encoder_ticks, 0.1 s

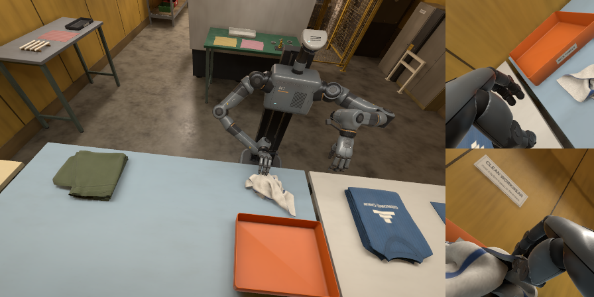R joints 25 47 -71 105 -68 -72 114, 552 -84 81, 89 -1 -46, 46 0 89, 0, tips 17 43 120, 24 57 123, 6 57 123, -13 54 121. L joints 47 75 -33 132 60 -85 63, 541 196 249, 1 -1 -100, -100 0 -1, 55, tips 16 -11 123, 27 -83 124, 6 -83 124, -16 -82 121. Torso joints 608. Base. Camera 1234 -260 959, -67 -7 -74, -19 98 8
2332,2578,1235,3244,1275,1228,3348,0,17,43,120,24,57,123,6,57,123,-13,54,121,2584,2903,1669,3553,2732,1082,2768,55,16,-11,123,27,-83,124,6,-83,124,-16,-82,121,608,0,0,2048

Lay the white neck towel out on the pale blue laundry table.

2332,2578,1235,3244,1275,1227,3347,0,22,72,105,22,36,115,6,47,119,-13,52,121,2584,2903,1669,3553,2732,1082,2768,55,16,-11,123,27,-83,124,6,-83,124,-16,-83,121,608,0,0,2048
